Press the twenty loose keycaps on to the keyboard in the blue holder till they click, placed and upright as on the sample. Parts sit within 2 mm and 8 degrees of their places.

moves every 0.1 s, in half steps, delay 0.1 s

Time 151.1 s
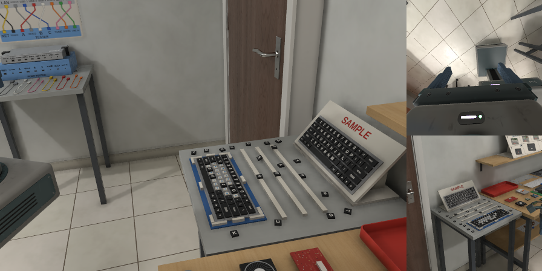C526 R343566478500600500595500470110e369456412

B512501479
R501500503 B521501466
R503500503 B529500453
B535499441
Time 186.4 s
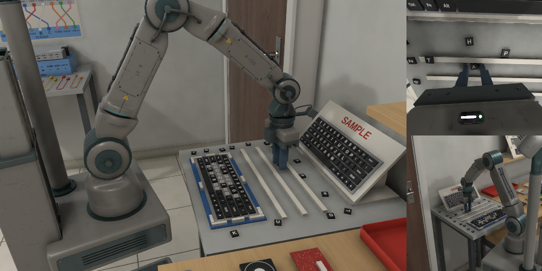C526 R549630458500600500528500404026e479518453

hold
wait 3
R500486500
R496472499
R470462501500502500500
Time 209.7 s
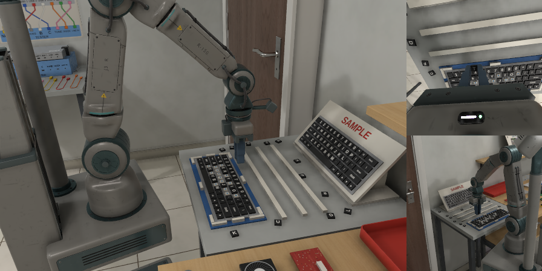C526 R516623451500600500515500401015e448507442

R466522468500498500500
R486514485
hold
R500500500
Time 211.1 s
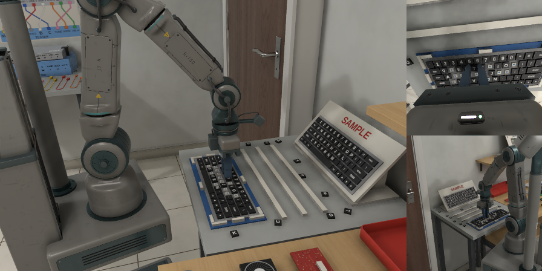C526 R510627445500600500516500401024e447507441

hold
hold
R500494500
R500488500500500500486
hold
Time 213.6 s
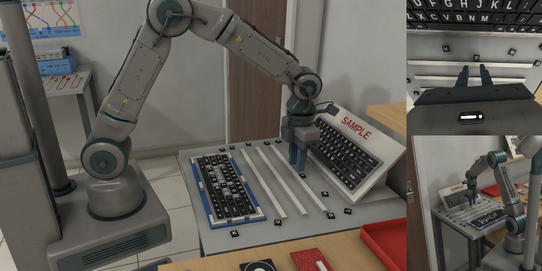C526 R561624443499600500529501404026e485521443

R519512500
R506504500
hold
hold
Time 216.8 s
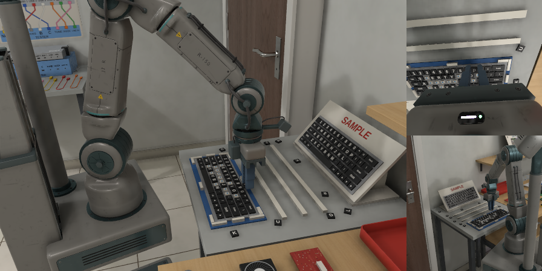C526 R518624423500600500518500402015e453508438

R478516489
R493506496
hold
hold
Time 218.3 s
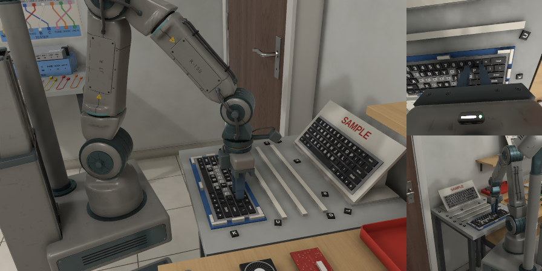C526 R515627422499600500516500401021e454508438

R494494498
R490488499501500498486
hold
R498498499500500500500
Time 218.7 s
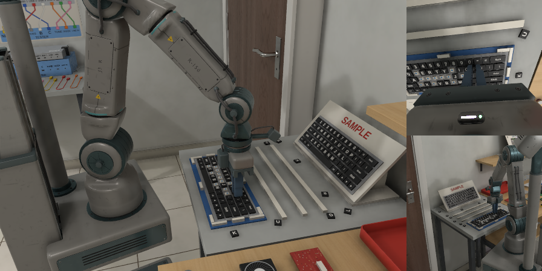C526 R515626422500600500516500401005e452508438

R500512500
R500520500
R498516499
R500510500
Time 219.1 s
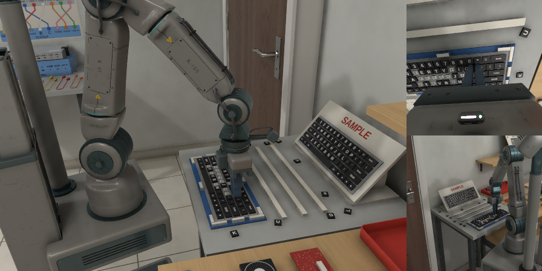C526 R514627422500600500516500401005e452508438

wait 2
R500496500
R499484496500500500521
R498474474
R494474448
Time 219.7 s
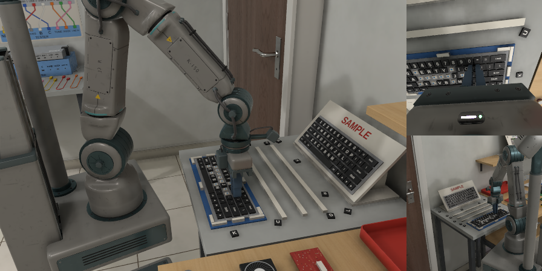C526 R514625421500600500517500401026e450508437

R491482417
R487490397500498500500
R487502391
R488510400
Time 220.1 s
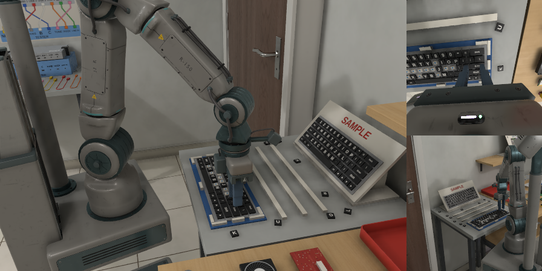C526 R512622404500600500517500401026e452508434

R491516428
R496516455
R498512480
hold
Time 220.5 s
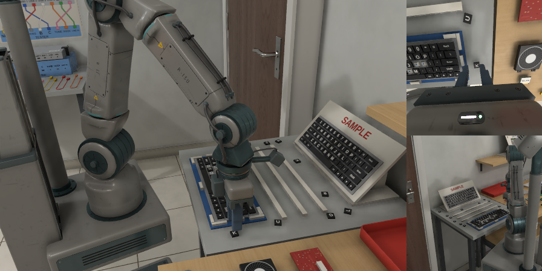C526 R510625391500600501517501402026e457509430

hold
R500500500
hold
hold
hold
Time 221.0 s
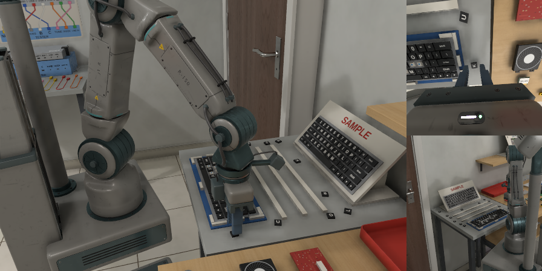C526 R510625390500600500517500402026e457509430

R500514500
R500526500500502500500
R500526500
R499516502
hold
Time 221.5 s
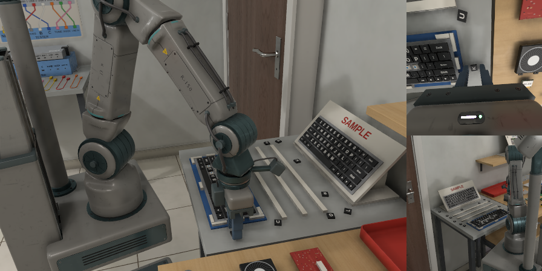C526 R510630390500600500516500401026e460510429

R500502500
hold
R500500500500500500486
R500500500
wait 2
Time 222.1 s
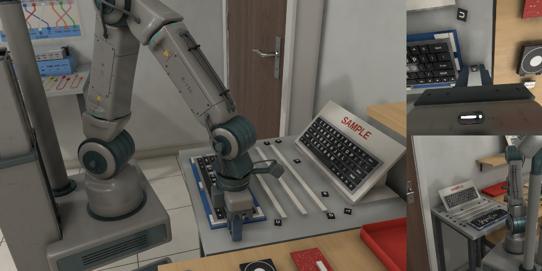C526 R510630390500600500516500401026e460510429

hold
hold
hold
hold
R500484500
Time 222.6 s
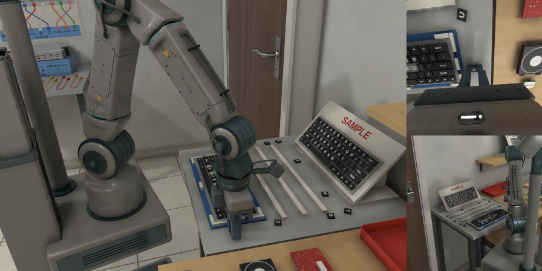C526 R510630390500600500516500401016e460510429

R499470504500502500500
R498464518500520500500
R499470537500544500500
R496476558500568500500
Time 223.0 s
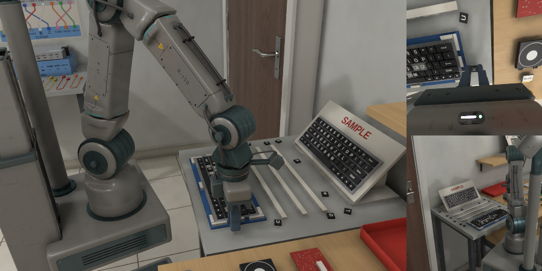C526 R510625393500600500507500400016e456509431

R495482574500584500500
R495488580502592501500
R497496583502596501500
R495502582502596501500
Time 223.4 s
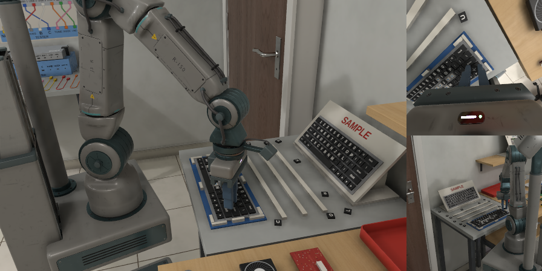C526 R509621409500600500444500417016e447507436

R495506580502596501500
R497512577502592501500
R497516568500582500500
R496520551500560500500
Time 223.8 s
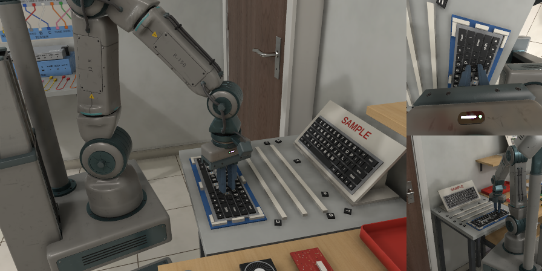C526 R508623423499600500408499460016e444507438

R498518533501538498500
R500514515503518499500
hold
R500500500500502500500
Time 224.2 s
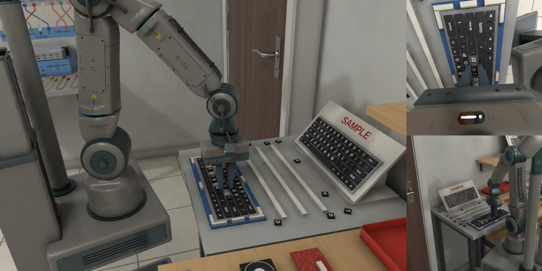C526 R508626429500600500401500483016e445507439

hold
hold
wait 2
R501502498
R501506496
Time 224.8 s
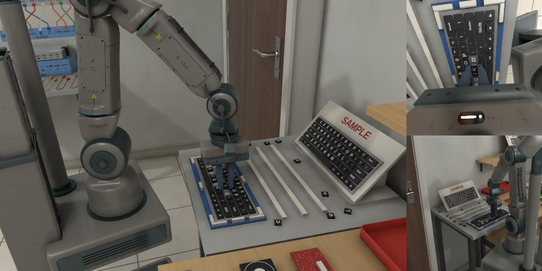C526 R508626429500600500401500483016e445507439

hold
R500502500500500500510
R500500500500500500506
R500500500
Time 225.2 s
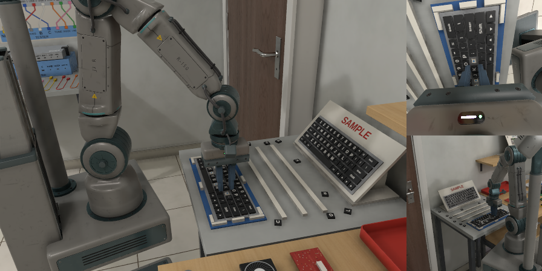C526 R508627429500600500401500483026e446507439

hold
hold
R500494500
R500488500500500500486
hold
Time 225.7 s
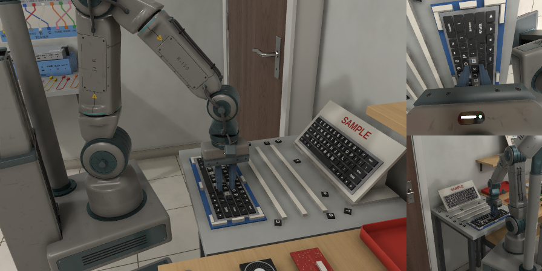C526 R508626429500600500401500483008e445507439

R500498500
R500512500
R500520500
R500518500
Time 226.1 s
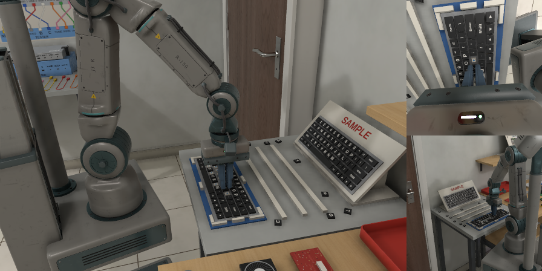C526 R508626429500600500401500483005e445507439

hold
hold
R500496500
R503484503500500500520
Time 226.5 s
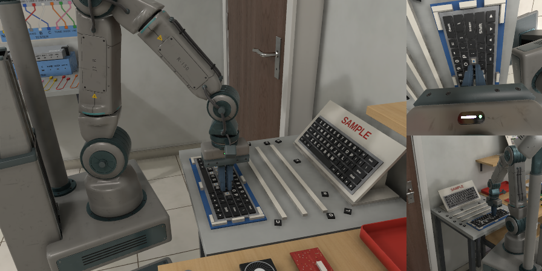C526 R508627429500600500401500483005e446507439

R515476524500498500500
R530474551
R547480582500496500500
R560484601
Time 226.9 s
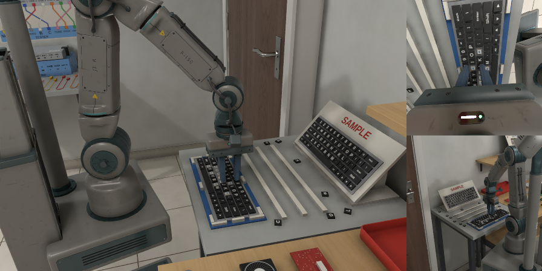C526 R514622438500600500402500482025e447507441

R567490614500496500500
R569494614502496501500
R567496614503496499500
R567500614503496499500
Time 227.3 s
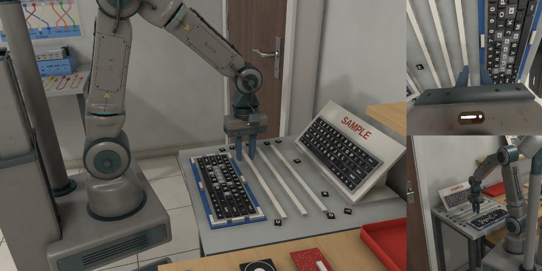C526 R528621460499600500402499480025e459510447

R567504614501496498500
R567508612500496500500
R563512606
R556516595500496500500
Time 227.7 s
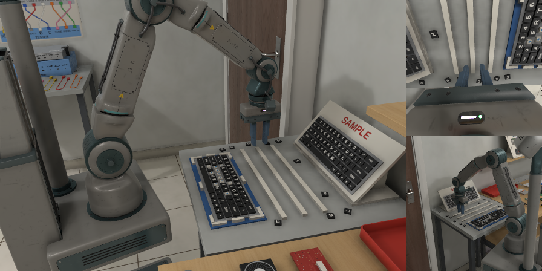C526 R541622483499600499403499477025e472516457

R541518570
R526518544
R513510519503500499500
R505504506
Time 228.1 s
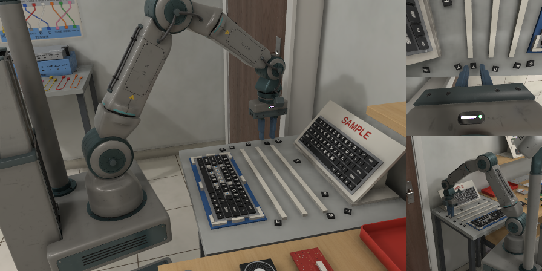C526 R547626494499600499403499476025e479521462

hold
hold
hold
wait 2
R500512500
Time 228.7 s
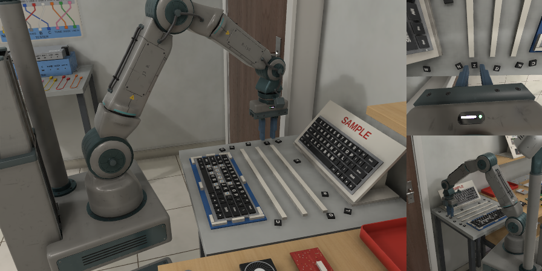C526 R547626493500600500403500476025e479521462

R500524500
R500526500
R501514498
R501506498
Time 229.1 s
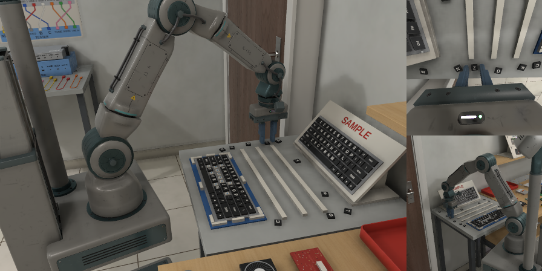C526 R547629493500600500403500476025e481522463

R500502500
hold
R500500500500500500486
hold
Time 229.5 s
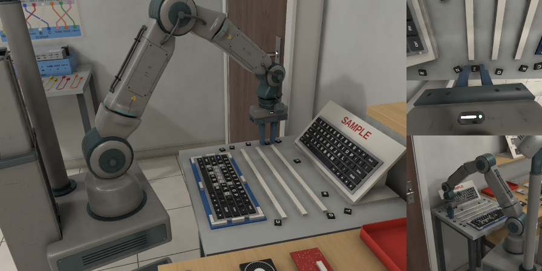C526 R547630493500600500403500476024e481522463

hold
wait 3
R500484500
R497470497500498500500
R478462484501480498500
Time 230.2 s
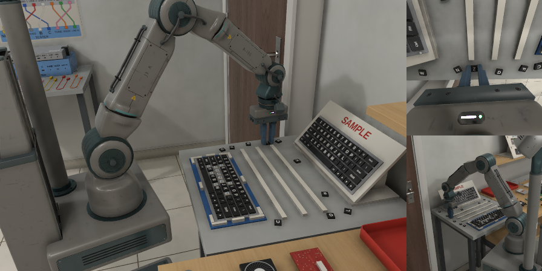C526 R547628493500600500403500476015e480521462

R454466466500460500500
R425470447500436500500
R406478434500418500500
R397486427498410499500
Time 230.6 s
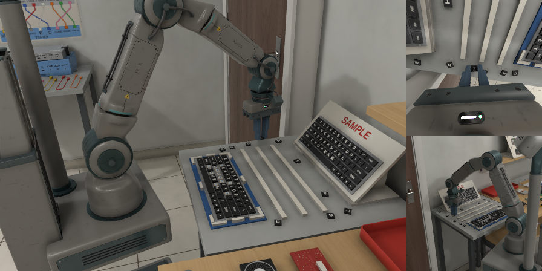C526 R539622487500600500412500452015e472515457

R398494425497410501500
R398502425497410501500
R398508425499410502500
R402516431499414502500
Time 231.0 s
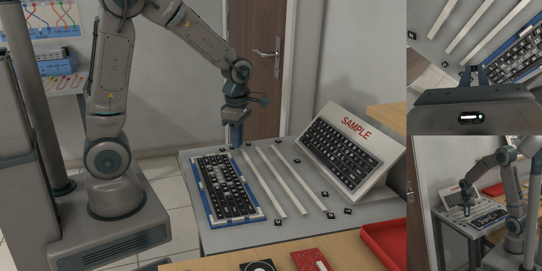C526 R515621471501600500465500406015e448507445

R413522437499422502500
R435524454497442501500
R459522470498464499500
R483514488500482500500
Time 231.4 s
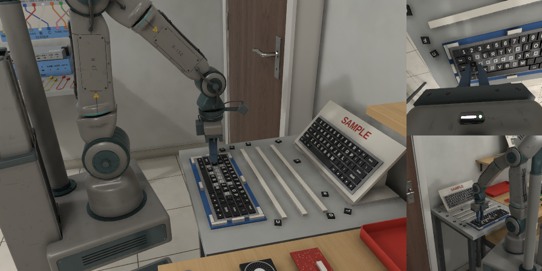C526 R501625460500600500509500400015e438506442

hold
R500500500499500502500
hold
hold
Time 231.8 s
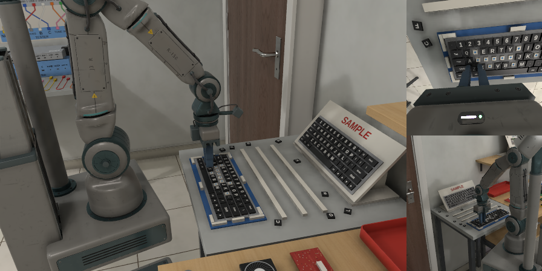C526 R498626459499600500517500401015e438506442

hold
hold
R501502498
R501504498
hold
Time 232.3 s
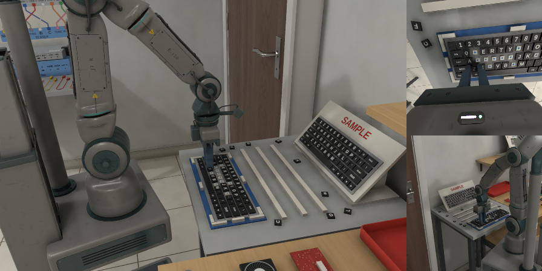C526 R498627458499600500517500401015e438506442

R500502500500500500510
R500502500500500500507
hold
R500500500
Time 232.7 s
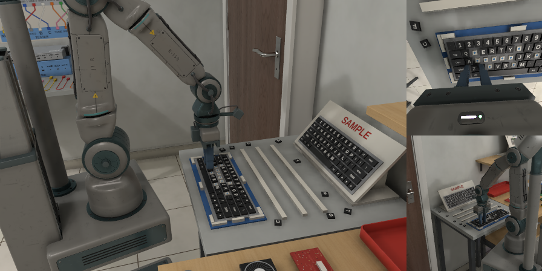C526 R498627458499600500517500401022e439506442

R498498499
R498492499
R498488499
hold
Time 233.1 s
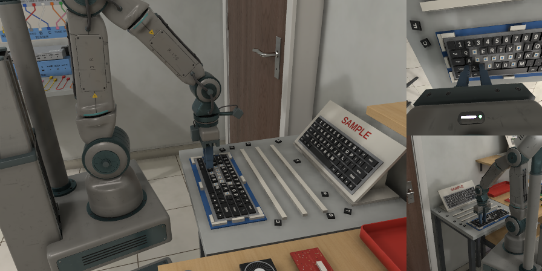C526 R498626458499600500517500401022e437506442

hold
hold
R500500500500500500485
hold
